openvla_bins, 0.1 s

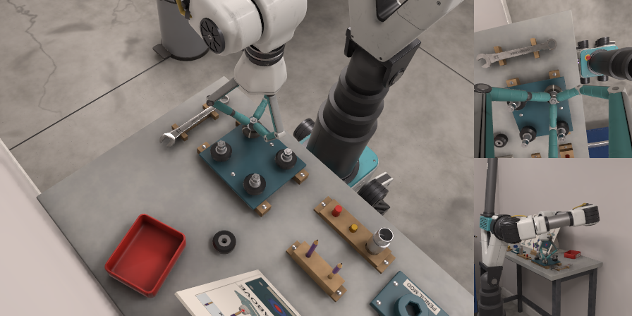R 29 -55 820, -6 52 85, 100 1 6, 12, tips 0 -12 168, 11 7 167, -11 6 168. Camera 705, 6 -52 -86

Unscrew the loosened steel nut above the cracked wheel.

128 128 128 128 128 128 0 128 128 128 128 128 128 128 128 128
